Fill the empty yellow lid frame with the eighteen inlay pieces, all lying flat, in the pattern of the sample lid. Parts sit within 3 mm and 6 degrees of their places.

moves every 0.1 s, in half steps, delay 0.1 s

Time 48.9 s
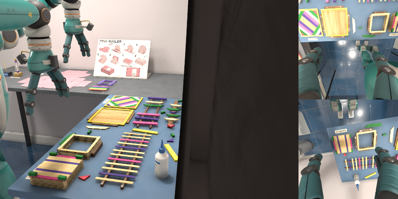C520 R425564414499600500530501595126t500425646i512574647m488574647e396504346 L425545496500600500470500405126t500575645i512426647m488426647e383487558

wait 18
R499500496t500501500i500499500m500499500 L501500497t500499500i500501500m500501500
R496498482500496500500t500509500i500491500m500491500 L509500488500502500500t500491500i500509500m500509500
R488494462500490500500t500512500i500488500m500488500 L520502474500504500500t500488500i500512500m500512500
R480490433500482500500t500511499i500489499m500489499 L536504453500508500500t500489500i500511500m500511500
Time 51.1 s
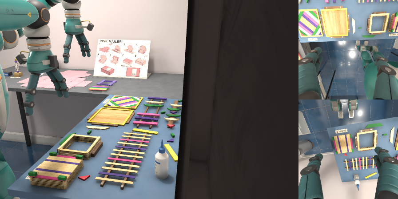C520 R425564413499600500529501596125t500428646i512570647m488570647e395504344 L425545495500600500469500405126t500572646i512429647m488429647e382483556

R475486407500476500500t500508499i500490499m500490499 L551506435499510498500t500492500i500511500m500511500
R472486393500472500500t500506500i500489500m500489500 L558508426499512498500t500494500i500511500m500511500e552452409
R469484390500470500500t500506500i500488500m500488500 L559510423499512498500t500494500i500511500m500511500e564484424
R469484390500470500500t500506500i500488499m500488499e421492418 L550510433499510498500t500494500i500511500m500511500e560504442
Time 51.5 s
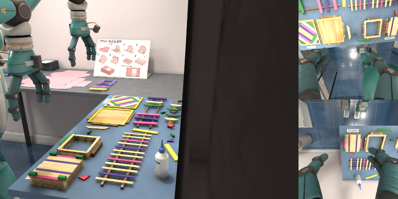C520 R420561395500600500513500599097t500441645i512556646m488556646e386504328 L435546483500600501463501407098t500559646i512444647m488444647e388467537

R469484390498470501500t500507500i500488494m500488494 L539508448498508501500t500493500i500511496m500511496e547510460
R467482391498470501500t500508500i500487489m500487489 L525502468497506499500t500492499i500511491m500511491e530510476
R467484391498470501500t500509500i500487486m500487486 L514502484t500492500i500513485m500513485e514506491
R469482390500470500500t500509496i500489490m500489490 Lt500491497i500511488m500511488e504504501
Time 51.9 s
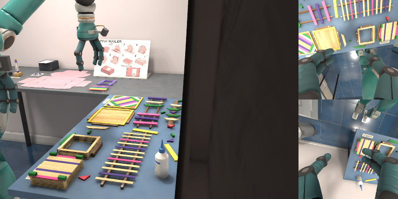C520 R413557371500600500490500600072t500449646i512539641m488539641e368502311 L444548471500600500457500410075t500551646i512459643m488459643e399468527

R469484390500470500500t500509492i500490495m500490495 L502502499500500500500t500491493i500511493m500511493
R474486403497474499500t500509488i500491498m500491498 Lt500491489i500510497m500510497
R479490425498480501500t500512487i500494499m500494499 L500500500t500488487i500511499m500511499
R487494453498486501500t500510492i500495500m500495500 Lt500490491i500506500m500506500
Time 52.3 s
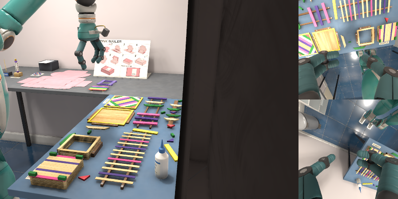C520 R407554348501600500470500595047t500462638i512525631m488525631e348502302 L445548470500600500456500410048t500539639i512474631m488474631e400469526

R494496477500492500500t500508496i500495500m500495500 Lt500492495i500505500m500505500
Rt500506499 Lt500494498
Rt500505500 Lt500495500
Lt500492500
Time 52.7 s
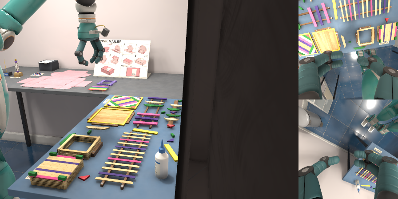C520 R405553341500600500463500593029t500473629i512519631m488519631e342501300 L445548470500600500456500410030t500528629i512481631m488481631e400469526

Rt500506498i500497498m500497498 Lt500495499i500502499m500502499
Rt500505500i500499500m500499500 Lt500498500i500501500m500501500
R502512499501500502500t500502500i500498500m500498500e509516497 L502512499501500502500t500499499i500502499m500502499e508506497
R504532499501500504500t500505498i500496499m500496499e519546489 L504532499501500504500t500495497i500505498m500505498e518518496
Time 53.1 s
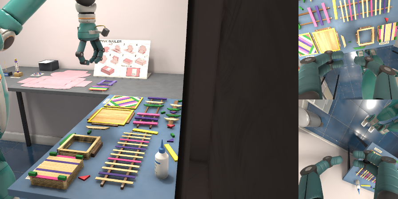C520 R405553341500600500463500593021t500479629i512517630m488517630e342501300 L445548470500600500456500410022t500521629i512482630m488482630e400469526

R504552499502500506500t500501500i500501500m500501500e527572482 L504552499502500506500t500499500i500500501m500500501e529536502
R501556497e522580479 L502556499t500499501i500498501m500498501e525546510
R499552498i500503501m500503501e517576481 L500552500e519552517
R496546501497500499500e514570486 L496544499e516558520
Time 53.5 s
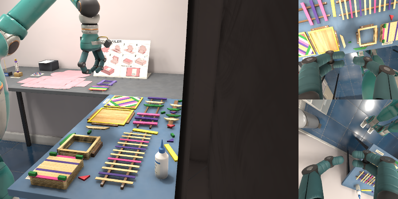C520 R406563341497600502463497593018t500481629i512517630m488517630e347515297 L445558470497600501456500410018t500519629i512484630m488484630e405475526

R496534501e513560489 L496534499e512558521
R498532501499500498500e511558490 L500532500499500498500e509556520
R500534500499500498500e510556492 L500532500e508556516
R500536500499500498500e510560492 L498534501499500498500e505556515
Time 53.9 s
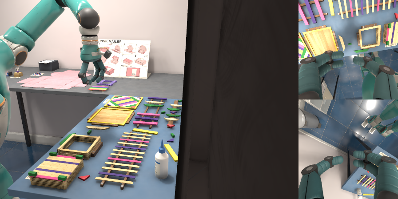C520 R405572341498600501463499593020t500481629i512518630m488518630e350529294 L445567470498600501456500410020t500519629i512482631m488482631e408488530

R498528501499500498500e512560493 L498530501e504556516
R498518501499500498500e513556495 L498518501499500498500e503550514
R500502500499500498500e512534498 L497504499e498524507
L500498500
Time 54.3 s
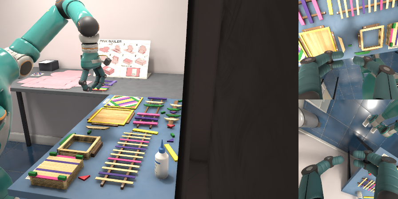C520 R405578341500600500463500593020t500481629i512518630m488518630e352541293 L445573470499600500456500410020t500519629i512482631m488482631e409500534

hold
L500504500
L500502500500500500500
hold
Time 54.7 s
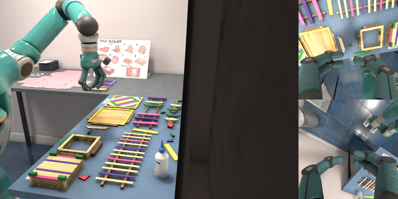C520 R405578341500600500463500593020t500481629i512518630m488518630e353542293 L444573470500600500456500410020t500519629i512482631m488482631e408500534

B501502501
B502506503
B503510505
B503514508
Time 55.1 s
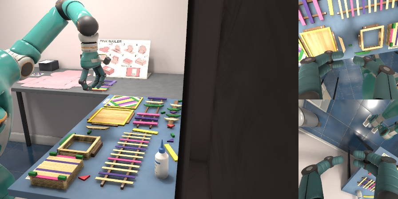C520 R406578342500600500463500593020t500481629i512518630m488518630e354542294 L445573471500600500456500410020t500519629i512482631m488482631e409500535

B504518510
B505522511
B507525512
B507528515
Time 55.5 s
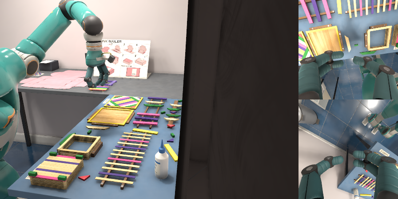C520 R412578351500600500460500592020t500481629i512518630m488518630e362542301 L448573481500600500459500409020t500519629i512482631m488482631e410500544

B508530517
B508533517
B509535518
B509536519
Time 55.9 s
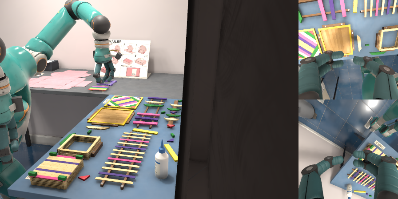C520 R423578366500600500456500590020t500481629i512518630m488518630e375543314 L452573497500600500463500407020t500519629i512482631m488482631e411500559

B510537520
B510539520
B510539521
B509539521
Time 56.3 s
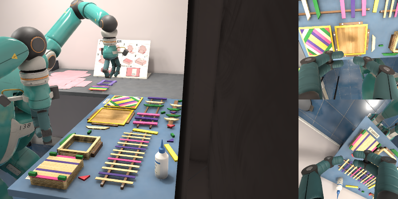C520 R435578385500600500451500587020t500481629i512518630m488518630e390543330 L457573519500600500469500405020t500519629i512482631m488482631e412500577

B509538520
B509538520
B509536519
B509534518
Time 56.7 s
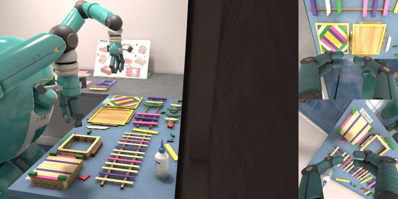C520 R447578407500600500446500584020t500481629i512518630m488518630e405543349 L460573541500600500475500403020t500519629i512482631m488482631e412500596

B508532517
B508530516
B507528514
B506524513
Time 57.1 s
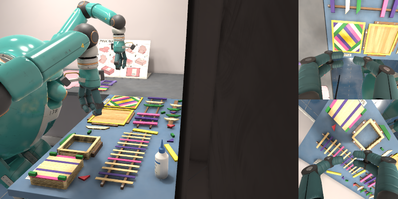C520 R456578425500600500441500581020t500481629i512518630m488518630e417543365 L462573560500600500480500402020t500519629i512482631m488482631e411500613

B505521511
B505517509
B504514507
B503510505
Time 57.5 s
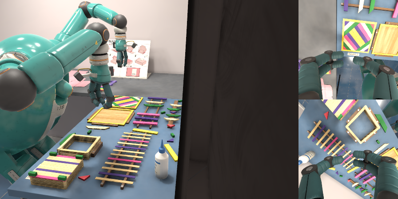C520 R461578437500600500439500579020t500481629i512518630m488518630e425543376 L463573572500600500483500401020t500519629i512482631m488482631e410500624

B501506503
hold
hold
hold
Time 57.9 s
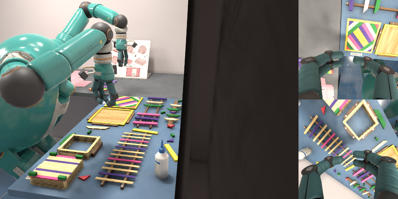C520 R462578441500600500438500578020t500481629i512518630m488518630e427543380 L463573576500600500484500401020t500519629i512482631m488482631e409500627

hold
hold
hold
hold
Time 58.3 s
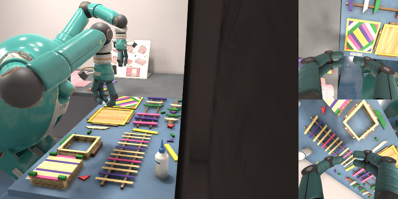C520 R462578441500600500438500578020t500481629i512518630m488518630e427543380 L463573576500600500484500401020t500519629i512482631m488482631e409500627

hold
Le495490493
Le492480484
Le489478483
R514496503e510498505 L493502509
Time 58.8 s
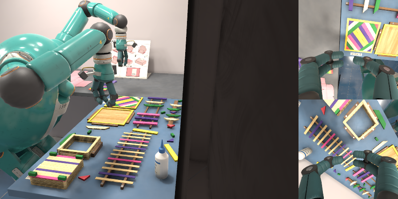C520 R462578441500600500438500578020t500481629i512518630m488518630e427543380 L463573576500600500484500401020t500519629i512482631m488482631e409498625

R531494510e522492513 L484508521e487524530
R562512520e540496524 L471516542
R592536526e555504533 L457524562
R594546525e556512537 L456528561
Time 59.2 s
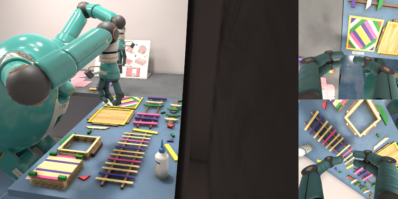C520 R469578443500600500438500578020t500481629i512518630m488518630e431542383 L459574581500600500484500401020t500519629i512482631m488482631e405502631

R580544522e549522535 L466528548501500502500
R568542518e539526531 L473524542e505652549
R574550518 L479530548e494632530
R589560523501500497500 L487546558e478614521
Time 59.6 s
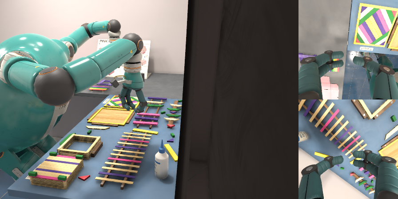C520 R487588448499600500438500578020t500481629i512518630m488518630e442546390 L452580592500600499484499401020t500519629i512482631m488482631e403535647

R595566527 L509552543e484564510
R592568526 L539548514e509488497
R581562519 L557536488e532436488
R560544512 L555522482e538450488
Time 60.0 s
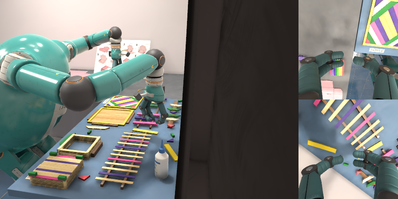C520 R506602453499600500438499578020t500481629i512518630m488518630e453554402 L454590600500600500484499401020t500519629i512482631m488482631e401548650

R536534511 L544516482e547506489
R529524509e505508513 L541512479e555550489
R526522508e511508519 L546514473
R518518504 L559516464e575550473
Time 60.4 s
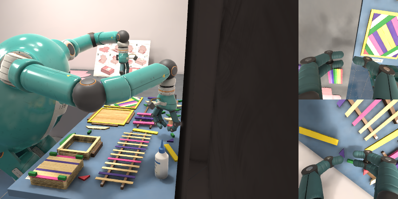C520 R516610455500600500438500578020t500481629i512518630m488518630e457557409 L464594596500600500484500401020t500519629i512482631m488482631e411547647

R510514503 L571518455e583528464
L576516451e582516457
L577514449e580516452
L575512449e575512449
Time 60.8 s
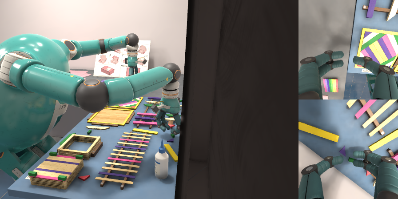C520 R518613456500600500438500578020t500481629i512518630m488518630e459559411 L478597587499600500484500401020t500519629i512482631m488482631e428555640

L573514450e567502450
L575514449e565506445
L572510453
L558508460
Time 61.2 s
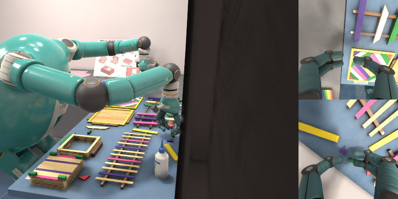C520 R518613456500600500438500578020t500481629i512518630m488518630e459558411 L495600576500600500485500401020t500519629i512482631m488482631e444557628

L542506470
L524504483
L512502491e508490493
hold
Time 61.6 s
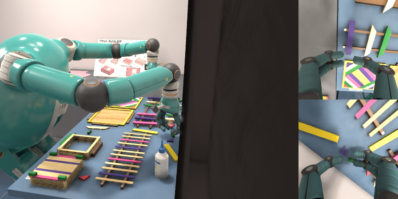C520 R518613456500600500438500578020t500481629i512518630m488518630e459558411 L505601570500600500485500401020t500519629i512482631m488482631e452559620

hold
hold
hold
R504506492
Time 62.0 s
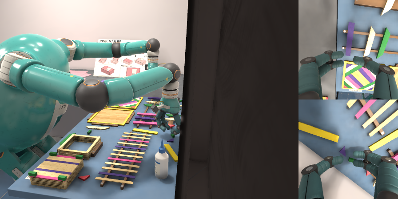C520 R518613456500600500438500578020t500481629i512518630m488518630e459558411 L505601569500600500484500401020t500519629i512482631m488482631e452557620

R508510487
R511516483
R510522488500502500500
R506528494
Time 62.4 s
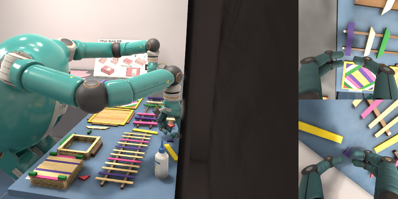C520 R520615453500600500438500578020t500481629i512518630m488518630e458559411 L505601569500600500484500401020t500519629i512482631m488482631e452557620

R503528497
R501524497
R500516500
hold
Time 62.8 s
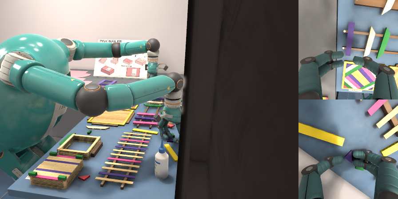C520 R520621453500600500438500579020t500481629i512518630m488518630e458562411 L505601569500600500484500401020t500519629i512482631m488482631e452558620

hold
R500500500
hold
Rt500505500i500496500m500496500
Rt500506500i500495500m500495500
Ri500495500m500495500
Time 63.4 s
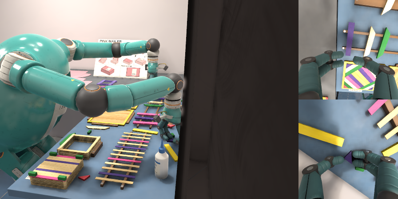C520 R520621453500600500438500579016t500483629i512516631m488516631e458562411 L505601569500600500484500401020t500519629i512482631m488482631e452557620

Rt500501500i500495500m500495500
Rt500500499i500499499m500499499
Rt500502498i500499498m500498498
R498500501500498500500i500500499m500499499
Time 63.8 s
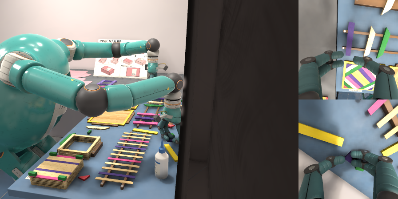C520 R520621453500600500438500579012t500484629i512513630m488514631e458562411 L505601569500600500484500401020t500519629i512482631m488482631e452557620

R493488509500494500500t500503499i500498500m500498500
R485476524500486500500
R467468555500468500500m500498499
R448470580500452500500t500503499i500497499m500497499
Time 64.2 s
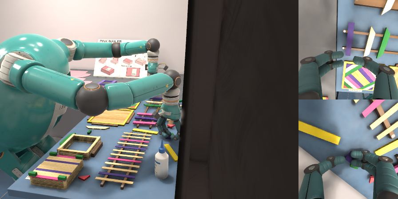C520 R518618456500600500433500574012t500485629i512514631m488514631e458561411 L505601569500600500484500401020t500519629i512482631m488482631e452558620

R438476593500444500500
R437484597500442500500t500504498
R437490595498442501500
R437494597498442501500
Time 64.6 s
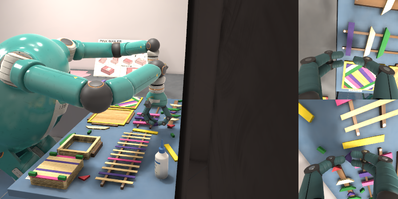C520 R505613476501600500408500540011t500485630i512513631m488513631e460561415 L505601569500600500484500401020t500519629i512482631m488482631e452557620

R437496597500442500500e520498550
R437498597501442502500
R437500597501442502500
R437502597500442500500
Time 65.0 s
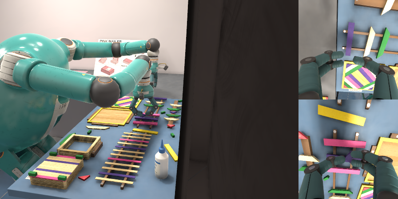C520 R492612497500600500400500498011t500485630i512513631m488513631e465561426 L505601569500600500484500401020t500519629i512482631m488482631e452557620

R439504596500442500500
R440508594500444500500
R449510578500454500500
R463512558500466500500
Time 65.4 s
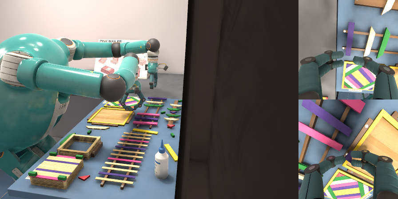C520 R479613518500600500410500457011t500485630i512513631m488513631e468562442 L505601569500600500484500401020t500519629i512482631m488482631e452557620

R479512535500478500500
R491508516503490501500
R497504503
R500502500500500500500
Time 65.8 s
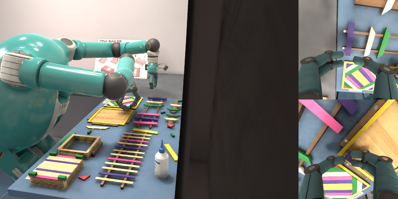C520 R475615524500600500416500445011t500485630i512513631m488513631e468563450 L505601569500600500484500401020t500519629i512482631m488482631e452557620

hold
R500500500
hold
hold
hold
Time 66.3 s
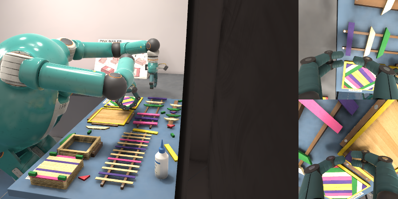C520 R474616524500600500416500445011t500485630i512513631m488513631e468563450 L505601569500600500484500401020t500519629i512482631m488482631e452557620

R504506499501502502500
R506512498499506503500
R504516499
R501518502
R503512503
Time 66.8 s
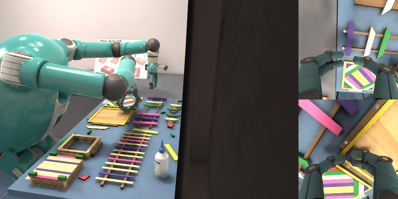C520 R475618524499600499415499447011t500485630i512513631m488513631e468565450 L505601569500600500484500401020t500519629i512482631m488482631e452557620

R508504505
hold
hold
hold
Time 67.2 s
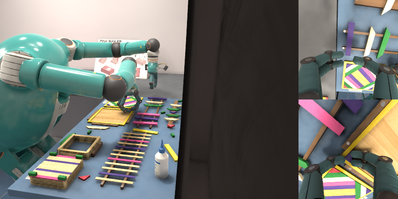C520 R476619525499600499415499447011t500485630i512513631m488514631e468565451 L505601569500600500484500401020t500519629i512482631m488482631e452557620

Rt500503499i500498499m500498499
Rt500501500i500499500m500499500
Rt500499500i500501500m500501500
Rt500498500i500502500m500502500
Rt500496500i500504500m500504500
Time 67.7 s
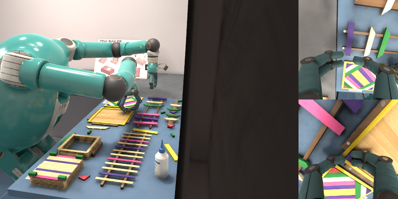C520 R476619525499600499415499447012t500485630i512514631m488514631e468565451 L505601569500600500484500401020t500519629i512482631m488482631e452557620

Rt500496500i500504500m500504500
hold
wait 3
R502498499500502500500
R510486492500512500500
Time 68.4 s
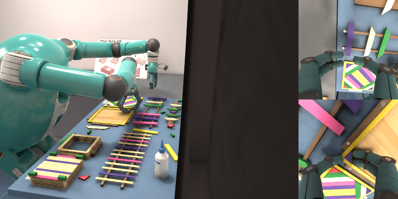C520 R476619525499600499415499447020t500481630i512518631m488518631e468565451 L505601569500600500484500401020t500519629i512482631m488482631e452557620

R521474482500528500500
R543468461500558500500
R564470441502586499500
R573478431502600499500e498486448
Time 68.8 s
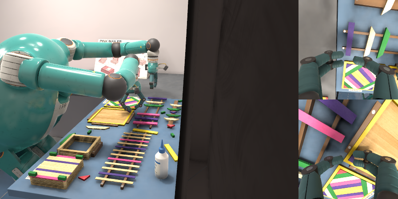C520 R481615520499600500405499468020t500480630i512518631m488518631e468563447 L505601569500600499484499401020t500519629i512482631m488482631e452557620

R575484430501604502500
R574488433501600502500
R573490431500602500500
R573494431499602498500
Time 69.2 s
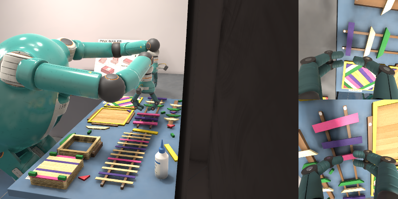C520 R497611506499600501409499541021t500480630i512518631m488518631e468561437 L505601569500600499484500401020t500519629i512482631m488482631e452557620

R575496430500602500500
R576498432500602500500
R572502434500600500500
R561504444500584500500
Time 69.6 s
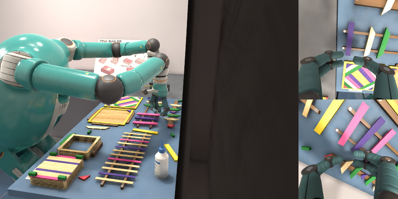C520 R513610491499600500462499592021t500480630i512518631m488518631e467561433 L505601569500600500484500401020t500519629i512482631m488482631e452557620

R545508458499562498500e502492499
R529508475499538498500
R515506488499518498500
R506504498500506500500
